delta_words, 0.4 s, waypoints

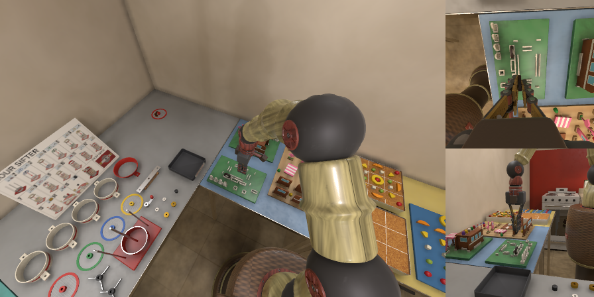R 103 805 454, 0 100 0, 45 0 89, 8. Base. Camera 935, 0 81 59, 100 0 0

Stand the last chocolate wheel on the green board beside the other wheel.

R left 37 down 50 near 5 tipleft 1 open 1 B500500500
